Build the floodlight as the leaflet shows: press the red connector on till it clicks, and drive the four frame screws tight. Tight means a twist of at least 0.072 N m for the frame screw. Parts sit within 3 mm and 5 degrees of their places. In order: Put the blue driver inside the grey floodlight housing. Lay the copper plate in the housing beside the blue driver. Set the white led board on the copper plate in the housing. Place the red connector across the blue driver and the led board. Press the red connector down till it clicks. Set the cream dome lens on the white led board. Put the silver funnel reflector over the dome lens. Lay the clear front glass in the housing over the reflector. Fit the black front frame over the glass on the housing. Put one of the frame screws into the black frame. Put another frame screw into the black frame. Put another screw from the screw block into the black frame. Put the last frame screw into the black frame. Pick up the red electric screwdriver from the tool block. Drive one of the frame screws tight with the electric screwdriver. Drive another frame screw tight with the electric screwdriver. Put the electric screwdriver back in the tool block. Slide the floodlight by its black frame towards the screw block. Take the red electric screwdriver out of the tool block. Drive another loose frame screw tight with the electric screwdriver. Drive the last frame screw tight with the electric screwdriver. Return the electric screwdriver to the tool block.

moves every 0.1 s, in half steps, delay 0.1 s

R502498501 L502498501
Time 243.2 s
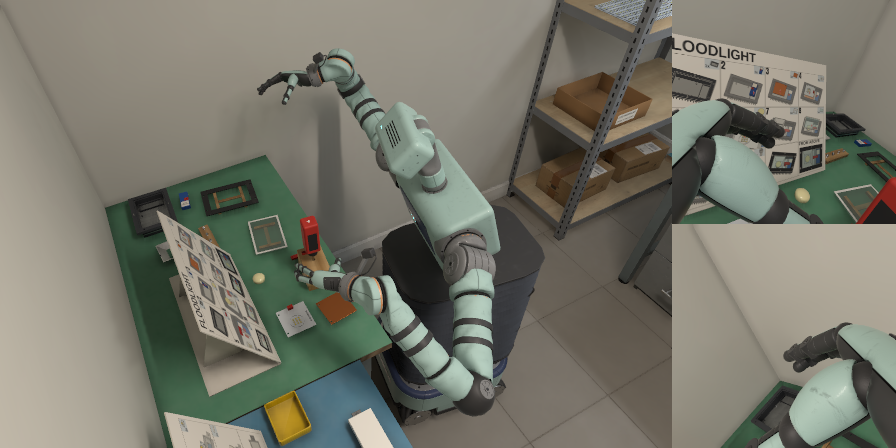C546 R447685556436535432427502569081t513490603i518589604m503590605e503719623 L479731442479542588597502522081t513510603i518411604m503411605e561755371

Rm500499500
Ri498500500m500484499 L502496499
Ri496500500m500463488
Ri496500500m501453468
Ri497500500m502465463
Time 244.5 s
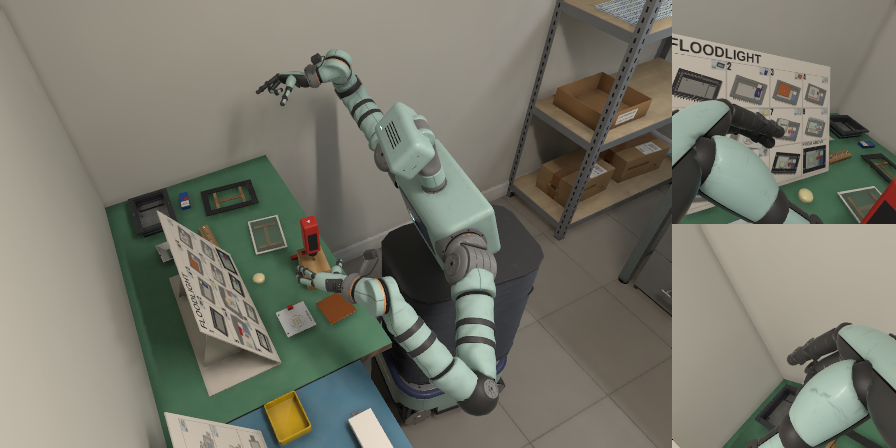C546 R445684553438535430426502567061t513489603i513589604m505537563e501719623 L480731440476542588597502525081t513510603i518411604m503411605e563755372

B508484547
B510481557
B512479564
B513477569
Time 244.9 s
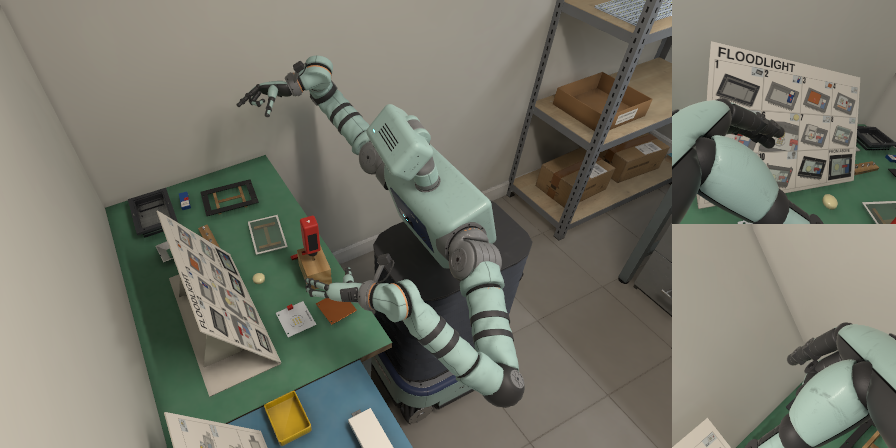C546 R432685534452535420415502552061t513489603i513589604m505537563e473719612 L487731429461542582591502542081t513510603i518411604m503411605e582755378

B513476573
B513476575
B513476574
R504496501 B513477570
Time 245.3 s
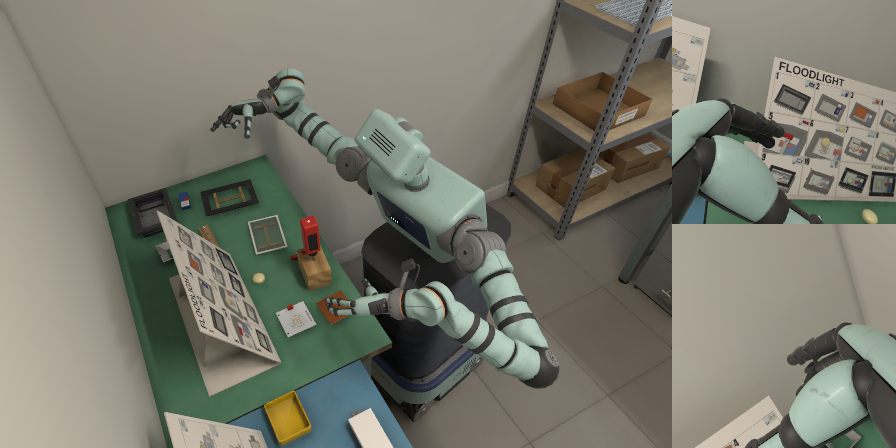C546 R423685511469535412406502534061t513489603i513589604m505537563e451719598 L497731419445542572580502560081t513510603i518411604m503411605e598755386

B512478565
B510480558
B509484549
B507487539
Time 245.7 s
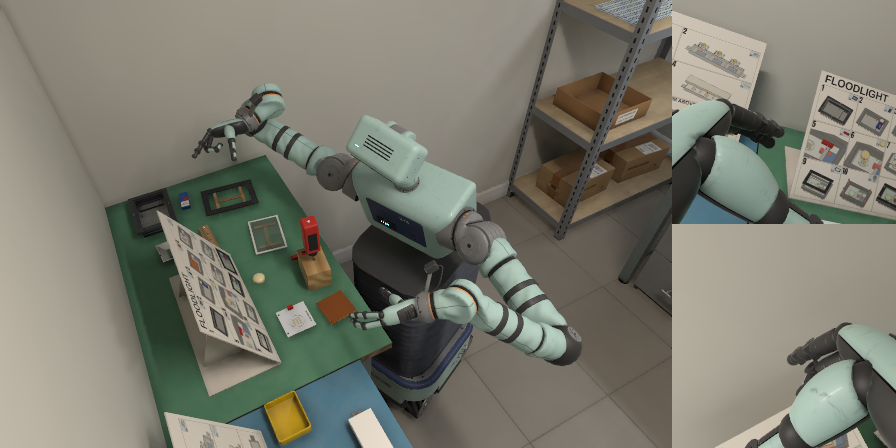C546 R417685486488535407401502514061t513489603i513589604m505537563e424719573 L509731411431542559566502575081t513510603i518411604m503411605e618755402

B505491528
B502495515
hold
hold
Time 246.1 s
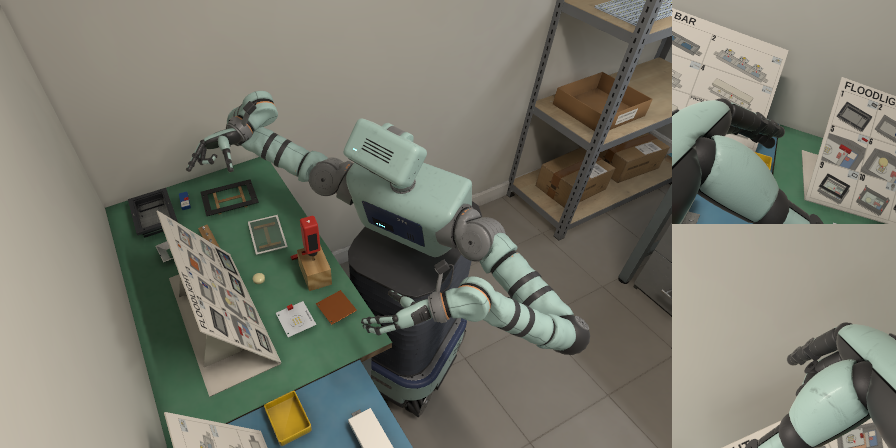C546 R417685479493535407400502508061t513489603i513589604m505537563e419719567 L513731410428542555562502579081t513510603i518411604m503411605e622755406

hold
hold
hold
hold
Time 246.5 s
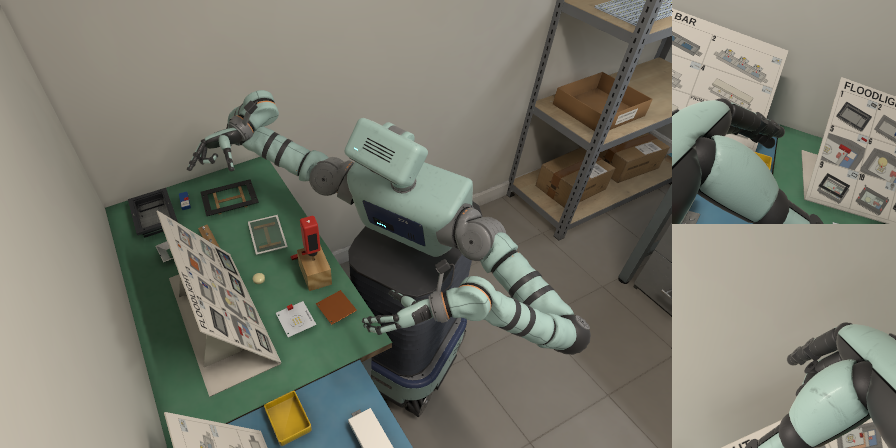C546 R417685479493535407400502508061t513489603i513589604m505537563e419719567 L513731410428542555562502579081t513510603i518411604m503411605e621755406

hold
hold
R504486505e504488507 L503486503e514466506
R505468509498500501500e511466516 L504466505498500501500e530422516
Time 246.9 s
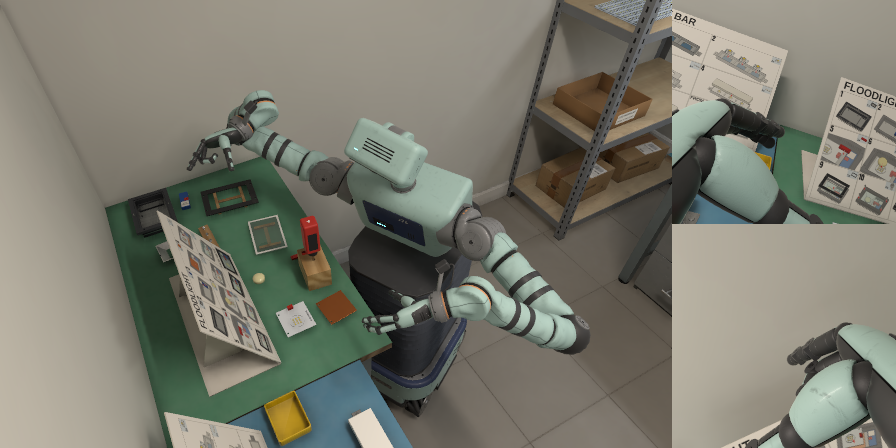C546 R417684479493535407400502508061t513489603i513589604m505537563e419719567 L513731410428542556562502578081t513510603i518411604m503411605e621755406

R507450510e516446525 L506450507e530402522
R507444508e520434525 L506444507e521404521
R503446503e524430526 L503446503e513414515
R498458499e519442523 L499458498e505438511
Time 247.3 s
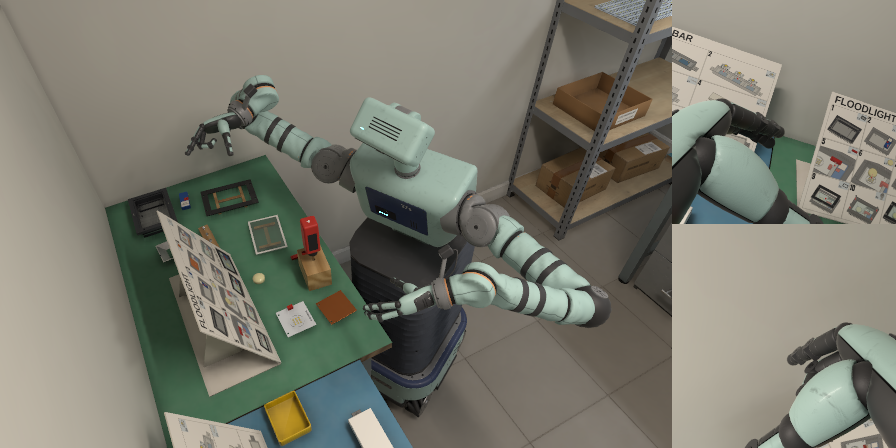C546 R419672481493534406400502508061t513489603i513589604m505537563e424703573 L514718411428542555562503578081t513510603i518411604m503411605e628730411

R497466497e516448520 L499466496e503450510
R497470497e516448520 L499470496e503452510
R498480499e511456517 L499480498e503458510
R500494500502500499500e504476507 L500494500502500499500e502476506
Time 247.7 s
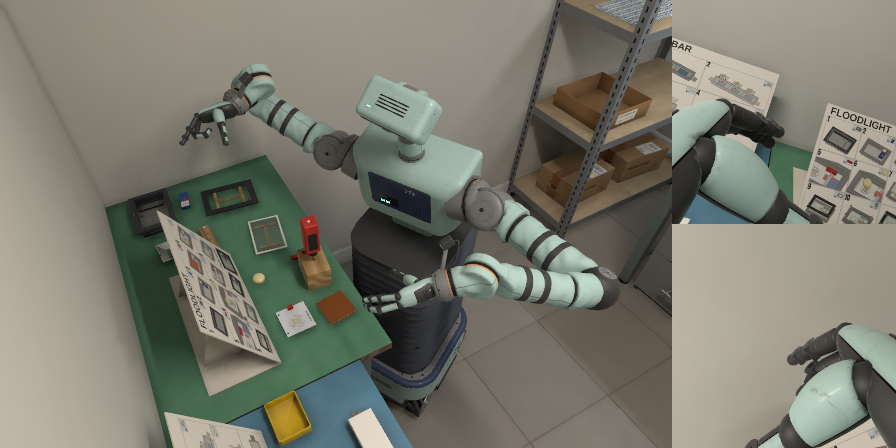C546 R418666479493535406400502508061t513489603i513589604m505537563e427694576 L513712410428542555562503578081t513510603i518411604m503411605e629721413

R500500500 Le496494499
hold
hold
hold
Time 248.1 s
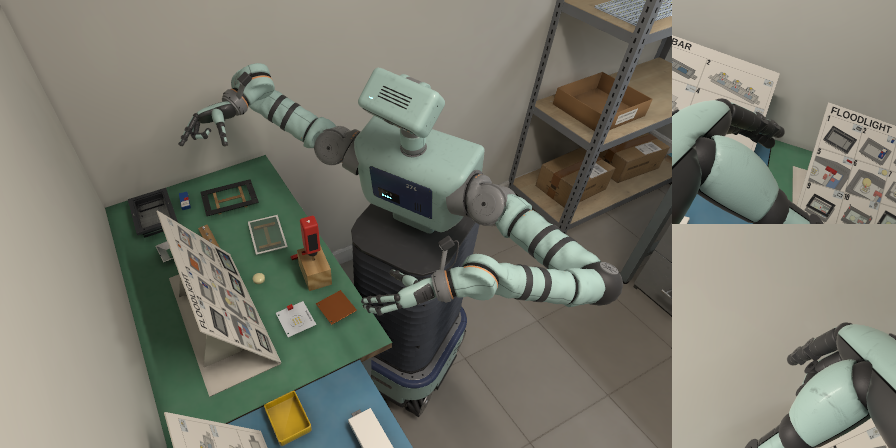C546 R417666479493536407400502508061t513489603i513589604m505537563e427691577 L513713409428542556562502578081t513510603i518411604m503411605e629718414

hold
R503500503499498498500
R503508497498494492500 L502496501
R505516488497492484500
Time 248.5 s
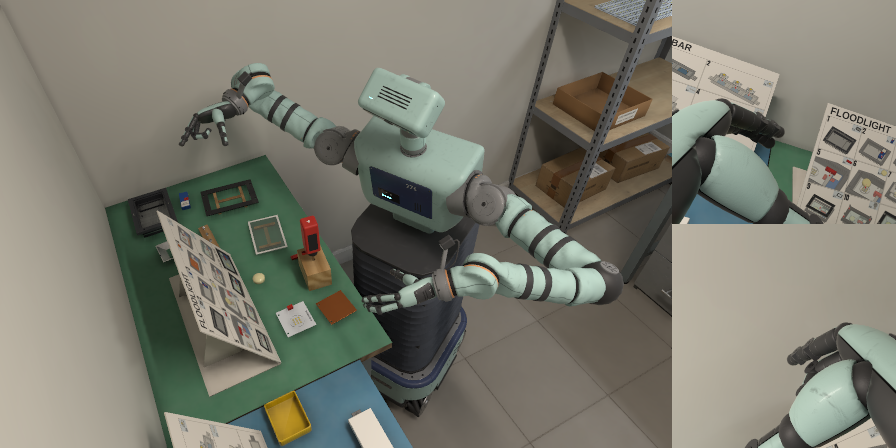C546 R418667479495535407400504507061t513489603i513589604m505537563e427692577 L513712410428542556562502578081t513510603i518411604m503411605e629718414

R508522483497488476500
R513528481497484468500e496508501
R517532478494480458500e497510503
R520532477489478449500e494516502
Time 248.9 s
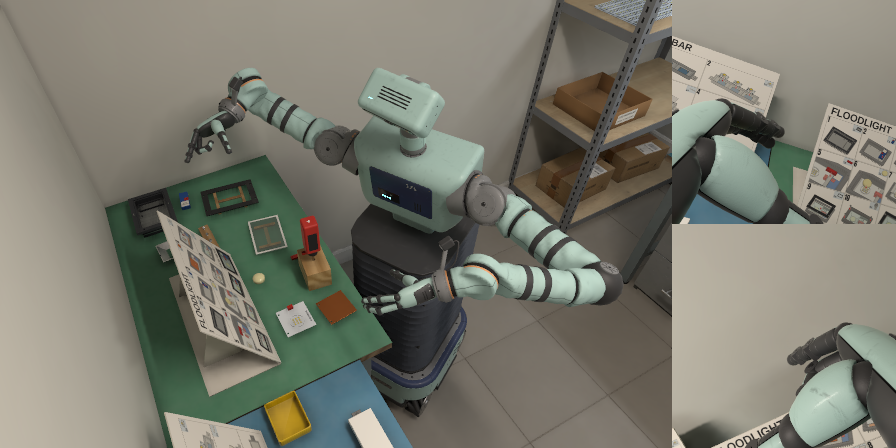C546 R420673474512532406403525496061t513489603i513589604m505537563e426694577 L513712410428542556562502578081t513510603i518411604m503411605e629718414

R520532477486478439500e494520500
R519526480483480430500e494522502
R516518483478482421500e493530504
R507506488474486412500e495528506
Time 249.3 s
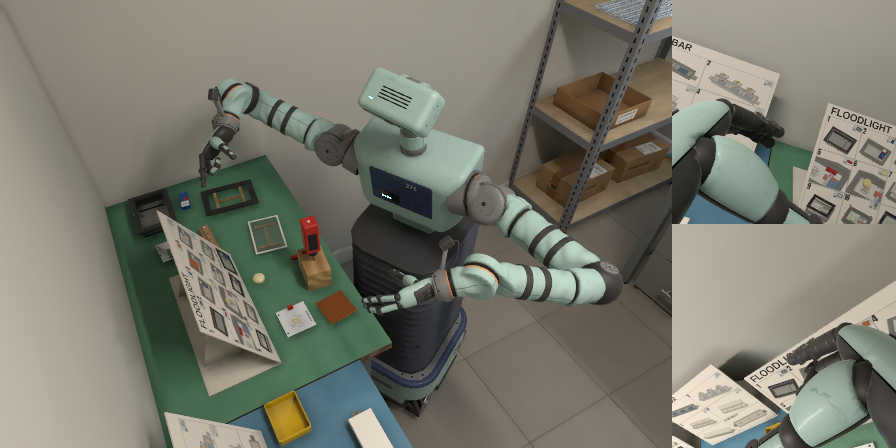C546 R425679468537508407429566477061t513489603i513589604m505537563e425698577 L513713410428542556562502578081t513510603i518411604m503411605e629718414

R491494492471492402500e497530509
R471484500468498393500e497534509
R444480508464506386500e501534516
R414482519463514382500e504534520
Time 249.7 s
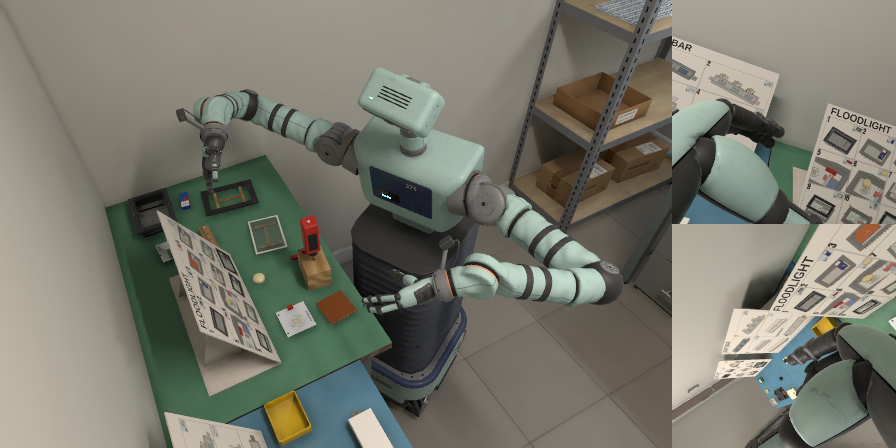C546 R420676467527459413495590456061t513489603i513589604m505537563e424705579 L513712410428542556562502578081t513510603i518411604m503411605e629718414

R384492532463522377500e506534521
R358510549462530374500e509534524
R338534567462538372500e515532529
R330564586462544374500e518524532 Le499504498
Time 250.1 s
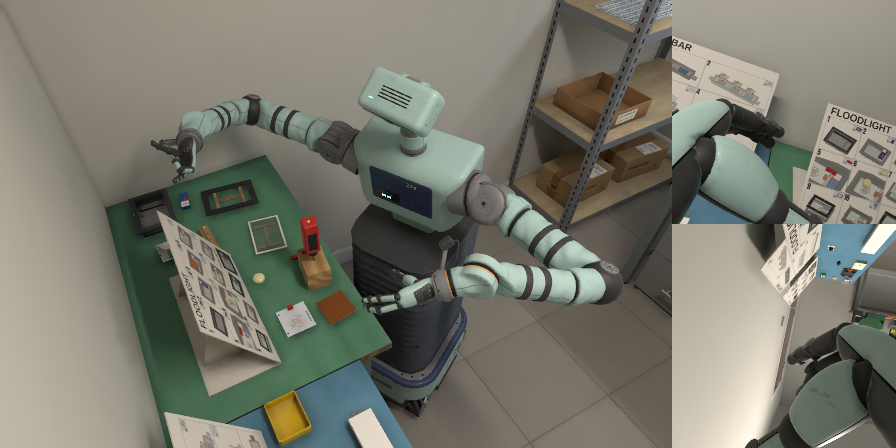C546 R390676475458442430554546429061t513489603i513589604m505537563e425713584 L513712410428542556562502578081t513510603i518411604m503411605e629718414

R333594606463550375500
R349618622463554377500
R372638636465558383500e525516534
R402652646467560389500e527510534
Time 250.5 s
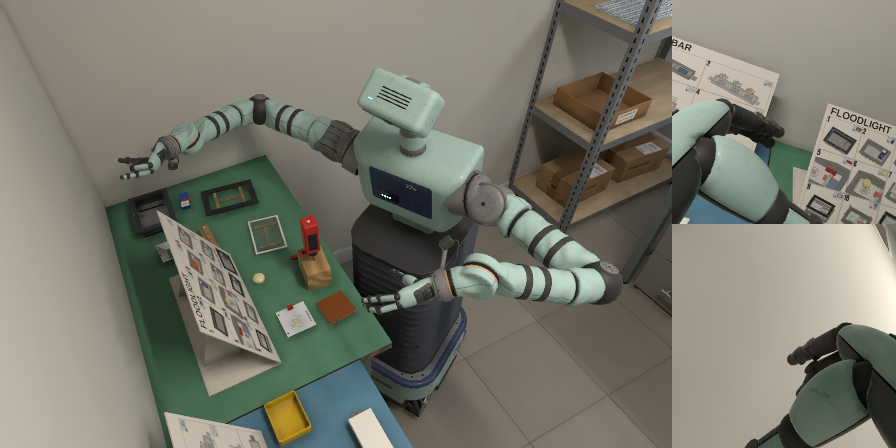C546 R349706505404507474523469408061t513489603i513589604m505537563e431719594 L513712410428542556562502578081t513510603i518411604m503411605e629718414

R438656650469560395500e527508534 Le498500499
R469648647471558402500e528504531
R496638639473556410500
R517620626476554420500
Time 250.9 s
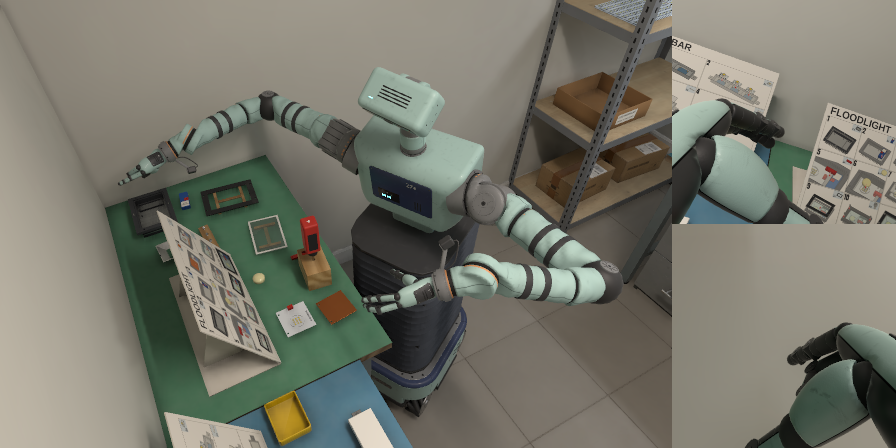C546 R341743538430572502453457422061t513489603i513589604m505537563e438720602 L513712410428542556562502578081t513510603i518411604m503411605e629718414

R534602613478550427500
R544584599481546435500
R547564582483540444500
R545550566486534454500
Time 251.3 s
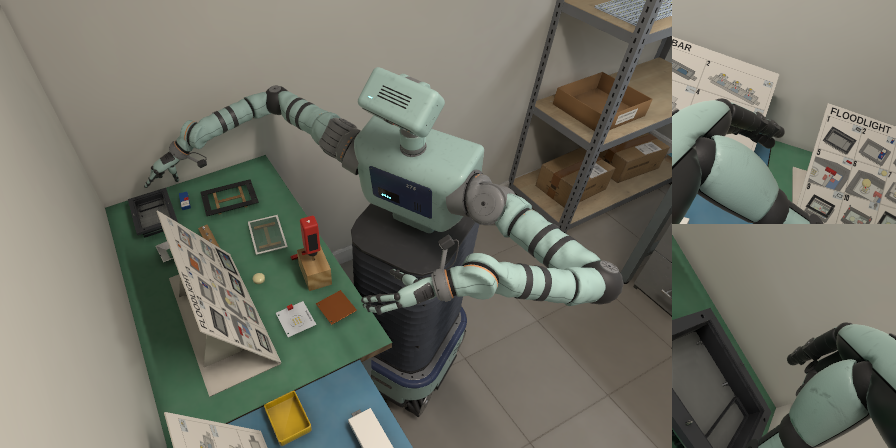C546 R350764561475597505415481451061t513489603i513589604m505537563e444718607 L513712410428542556562502578081t513510603i518411604m503411605e629718414

R541536553489528464500
R535524540491520471500
R524514526494514481500
R515504514497508489500
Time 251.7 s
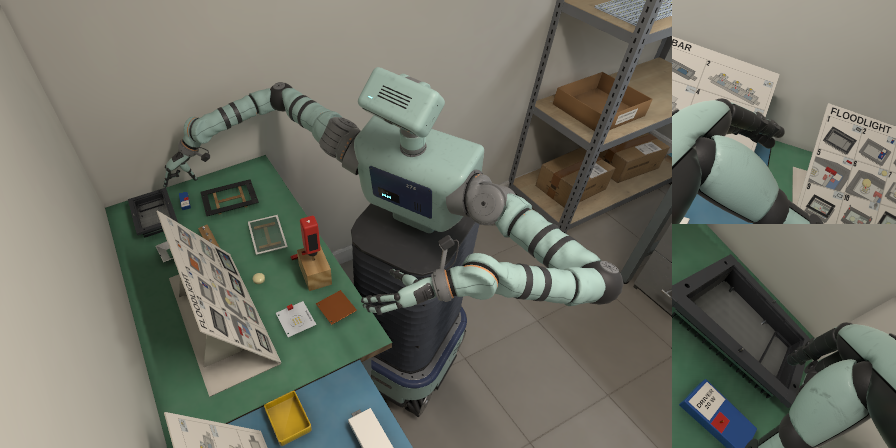C546 R358770569497600501406497466061t513489603i513589604m505537563e446718610 L513712410428542556562502578081t513510603i518411604m503411605e629718414

R506498507
hold
hold
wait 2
R504494499
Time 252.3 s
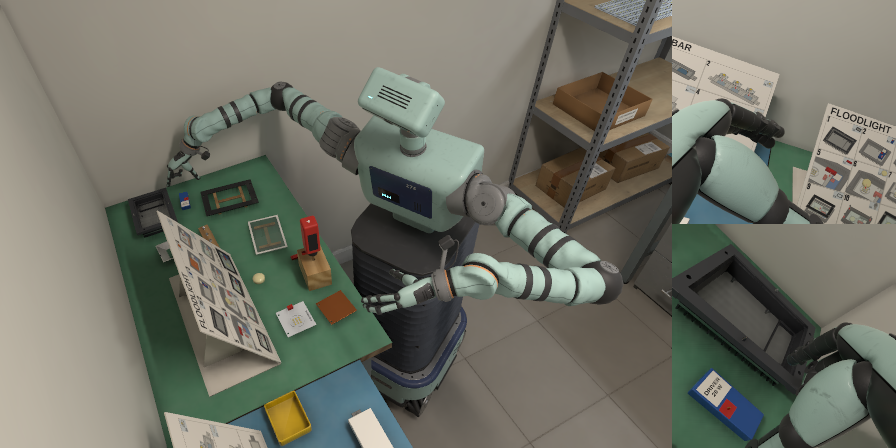C546 R359771570500600500405500468061t513489603i513589604m505537563e447717610 L513712410428542556562502578081t513510603i518411604m503411605e629718414

R504492501
R504494501
hold
hold
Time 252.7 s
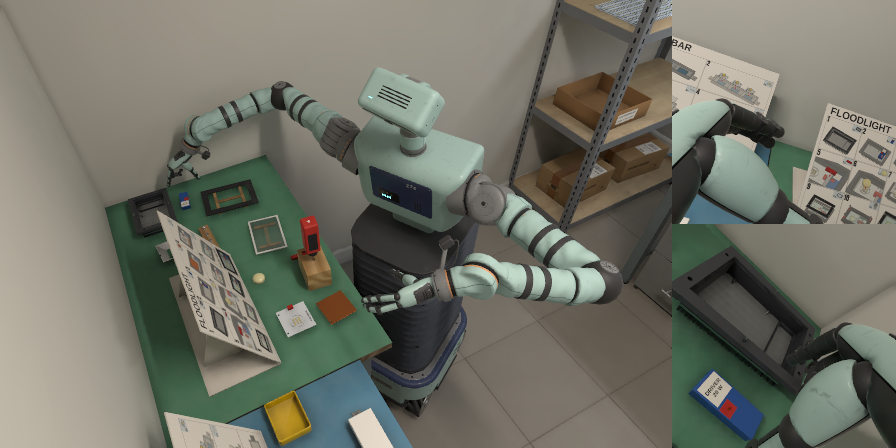C546 R359770570500600500405500468061t513489603i513589604m505537563e447717610 L513712410428542556562502578081t513510603i518411604m503411605e629718414

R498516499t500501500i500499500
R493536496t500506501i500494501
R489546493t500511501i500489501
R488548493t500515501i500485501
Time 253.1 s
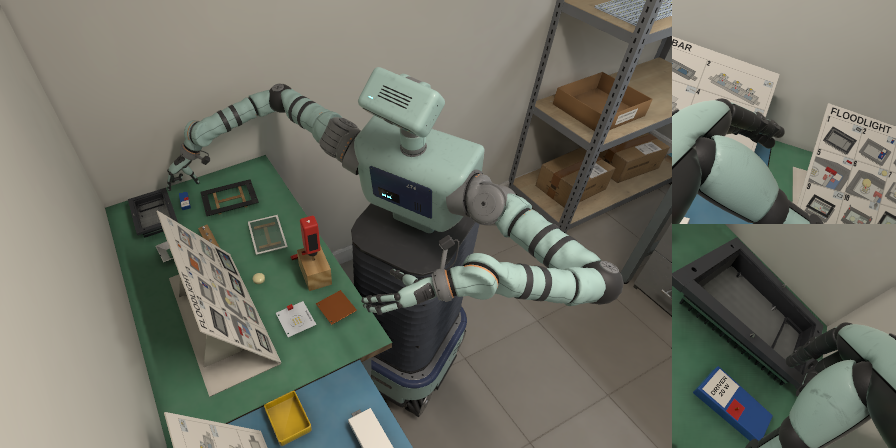C546 R358776569500600500405500468055t513493604i513584605m505537563e446719609 L513712410428542556562502578081t513510603i518411604m503411605e629718414

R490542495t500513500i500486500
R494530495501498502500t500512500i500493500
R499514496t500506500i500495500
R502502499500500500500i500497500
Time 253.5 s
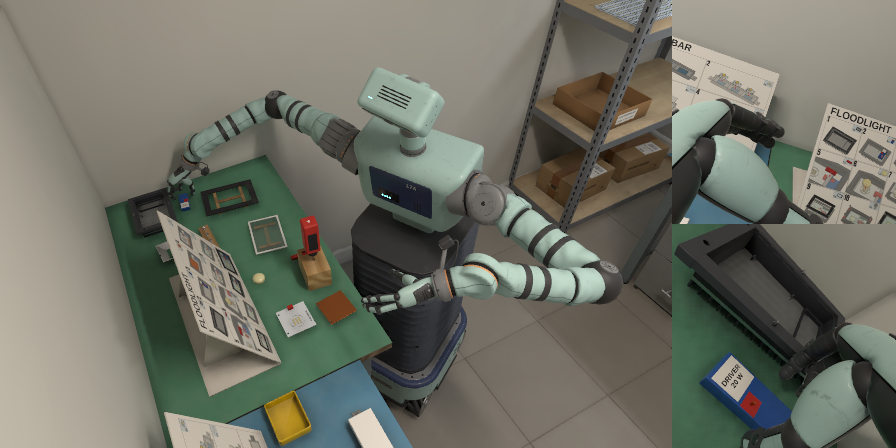C546 R355785568500600500405500468031t513509605i513570605m505537563e442723606 L513712410428542556562502578081t513510603i518411604m503411605e629718414

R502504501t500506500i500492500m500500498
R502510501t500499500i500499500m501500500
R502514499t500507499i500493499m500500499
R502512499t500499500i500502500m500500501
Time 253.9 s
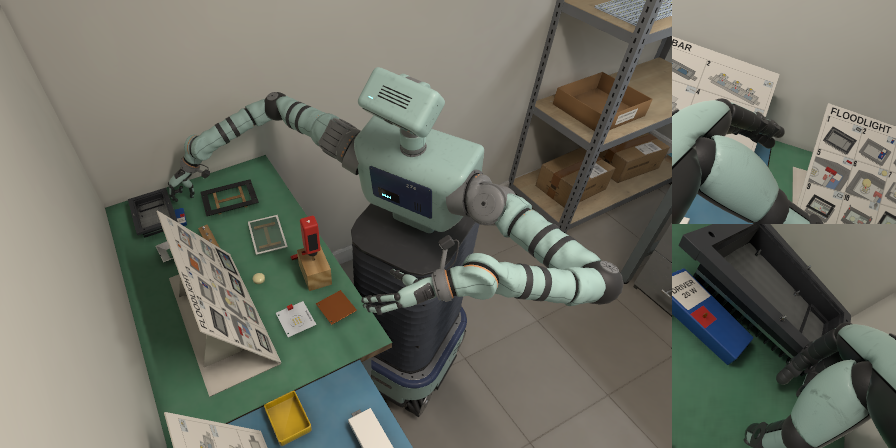C546 R356788568500600500405500468026t513512605i513565605m505537562e442724606 L513712410428542556562502578081t513510603i518411604m503411605e629718414

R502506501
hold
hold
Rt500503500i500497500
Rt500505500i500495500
